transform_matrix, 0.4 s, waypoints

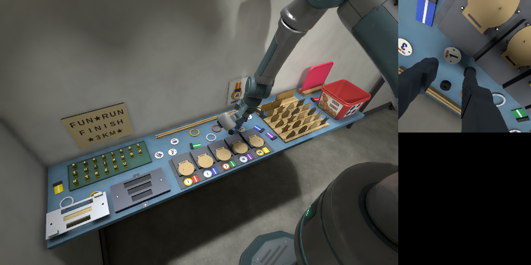R 582 -144 54, 24 -4 -97, -16 98 -8, 42. Base. Camera 195 440 733, 51 -46 -73, -67 -74 0
matrix: -0.957 -0.164 0.238 0.582 -0.178 0.983 -0.037 -0.144 -0.228 -0.078 -0.971 0.054; gripper: 0.042
base: 0.000 0.000 0.000

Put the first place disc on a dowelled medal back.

matrix: -0.954 -0.167 0.249 0.589 -0.137 0.982 0.133 -0.157 -0.267 0.093 -0.959 0.042
